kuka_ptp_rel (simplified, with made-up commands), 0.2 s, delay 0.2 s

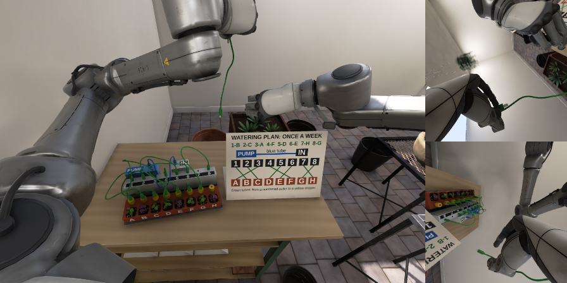R joints 98 49 -99 102 -7 17 32, 614 108 427, 61 58 -54, -70 72 -2, 15, tips 15 28 134, 16 72 135, 7 47 80, -11 44 71. L joints 72 58 -38 136 29 -96 -4, 628 212 625, 78 54 -31, -59 80 -8, 0, tips 18 -39 122, 19 -61 124, 7 -49 67, -11 -47 60. Torso joints 810. Base. Head 24 42. Camera 133 35 715, 68 30 -67, 41 -91 0

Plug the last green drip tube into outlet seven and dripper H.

R: PTP_REL {A1 0.66, A2 -8.42, A3 -1.93, A4 -14.38, A5 3.12, A6 13.67, A7 -0.44}
R: GRIP(17.0)
L: PTP_REL {A1 0.01, A2 0.02, A3 0.02, A4 0.08, A5 0.02, A6 -0.07, A7 0.03}
